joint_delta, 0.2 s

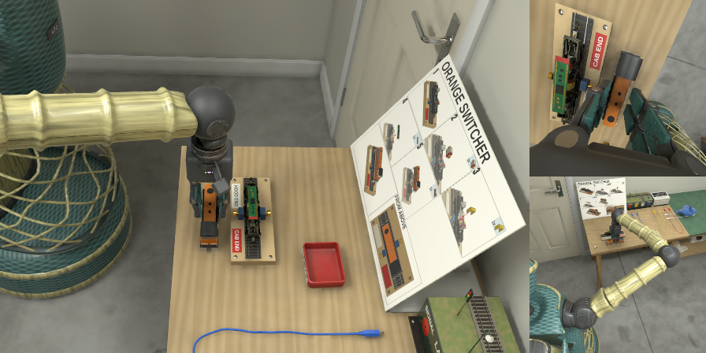R joints 136 59 40 105 110 77 -69, 701 -420 880, 0 1 -100, -97 -22 0, 34. Torso joints 475. Camera 871 -1079 1715, -7 67 -74, 98 18 7

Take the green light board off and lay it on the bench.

R501474515473525515494496
